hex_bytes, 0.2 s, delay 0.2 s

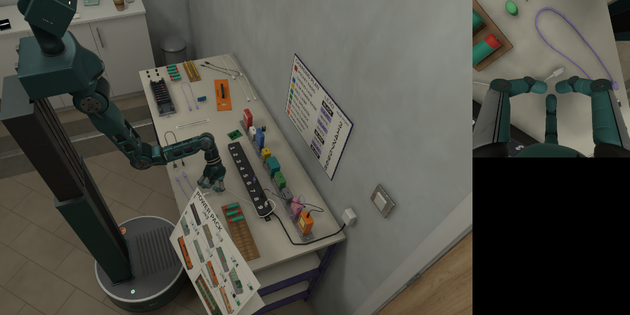R -96 1251 868, -16 99 -5, -72 -9 68, 15, tips 0 -16 137, 14 8 137, -14 8 136. Base. Camera 1298, 1 77 64, 100 -1 0

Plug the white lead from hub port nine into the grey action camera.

7E97F78A8800800800E51800800800800800800800800800800800800
